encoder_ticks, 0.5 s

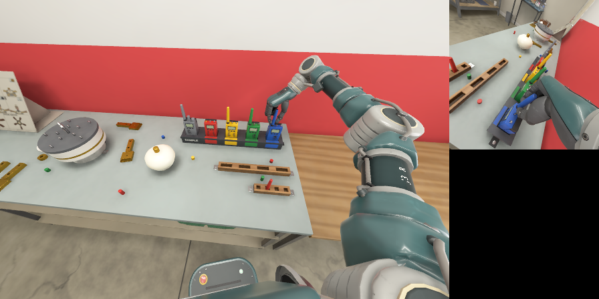R joints 85 45 -81 46 121 -94 -78, 604 -309 954, -16 2 -99, 13 99 0, 5, tips 15 32 124, 16 60 126, 7 44 74, -10 40 66, -21 40 59. Torso joints 660. Base. Head -9 50. Camera 130 -17 1377, 63 -10 -77, -16 -99 0
3017,2564,1124,2566,3428,981,1164,5,15,32,124,16,60,126,7,44,74,-10,40,66,-21,40,59,660,0,0,2048,1943,2618

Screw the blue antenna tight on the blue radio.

3008,2630,1118,2671,3432,1092,1297,0,17,46,120,18,43,120,7,44,71,-10,40,63,-21,40,57,662,0,0,2048,1944,2618
